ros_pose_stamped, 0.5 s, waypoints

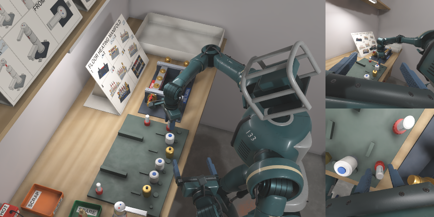R 398 -229 853, 0 0 -100, 43 -90 0, 42. L 322 160 1113, 23 -97 -7, -97 -22 -12, 110. Base. Camera 431 952 2241, 0 -68 -74, -100 -5 4
right_pose: {position: {x: 0.3985, y: -0.2290, z: 0.8531}, orientation: {x: 0.976, y: 0.218, z: 0.000, w: 0.002}}
right_gripper: {position: 0.0415}
left_pose: {position: {x: 0.3217, y: 0.1601, z: 1.1131}, orientation: {x: 0.546, y: -0.486, z: 0.560, w: 0.389}}
left_gripper: {position: 0.1100}
base: {forward: 0.0000, left: 0.0000, turn_left: 0.000}

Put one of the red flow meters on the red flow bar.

right_pose: {position: {x: 0.3983, y: -0.2290, z: 0.8323}, orientation: {x: 0.976, y: 0.218, z: 0.000, w: 0.002}}
right_gripper: {position: 0.0000}
left_pose: {position: {x: 0.3216, y: 0.1601, z: 1.1131}, orientation: {x: 0.546, y: -0.486, z: 0.560, w: 0.389}}
